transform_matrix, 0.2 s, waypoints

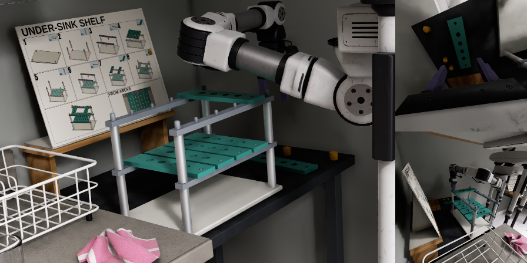R 640 -274 1046, 0 0 -100, 9 100 0, 71. Base. Camera -320 1098 1406, 65 -72 -25, -75 -65 -9
matrix: -0.996 0.091 0.005 0.640 0.091 0.996 -0.002 -0.274 -0.005 -0.001 -1.000 1.046; gripper: 0.071
base: 0.000 0.000 0.000

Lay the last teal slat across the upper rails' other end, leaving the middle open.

matrix: -0.996 0.091 0.005 0.640 0.091 0.996 -0.002 -0.276 -0.005 -0.002 -1.000 1.033
